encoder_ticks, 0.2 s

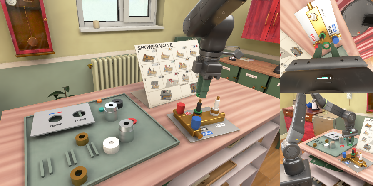R joints -13 31 93 1 56 100, 513 38 154, 0 1 -100, -100 -4 0, 28. Torso joints 491. Base. Camera -36 252 418, 89 1 -45, 3 -100 3
1904,2397,3105,2057,2688,3185,28,491,0,0,2048

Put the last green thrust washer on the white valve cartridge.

1975,2417,3049,2053,2723,3117,22,491,0,0,2048
